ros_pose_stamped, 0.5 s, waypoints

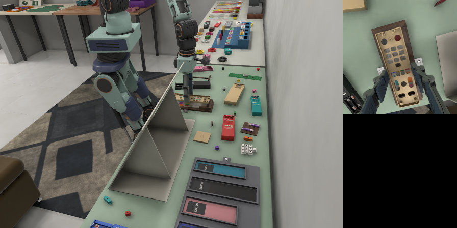R 401 -335 57, 0 0 -100, -17 -99 0, 53. Base. Camera 462 -1264 588, -13 82 -56, 99 11 -6
pose: {position: {x: 0.4010, y: -0.3350, z: 0.0571}, orientation: {x: 0.996, y: -0.085, z: 0.001, w: 0.001}}
gripper: {position: 0.0529}
base: {forward: 0.0000, left: 0.0000, turn_left: 0.000}

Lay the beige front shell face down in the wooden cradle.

pose: {position: {x: 0.4012, y: -0.3351, z: 0.0446}, orientation: {x: 0.996, y: -0.089, z: 0.001, w: 0.001}}
gripper: {position: 0.0475}
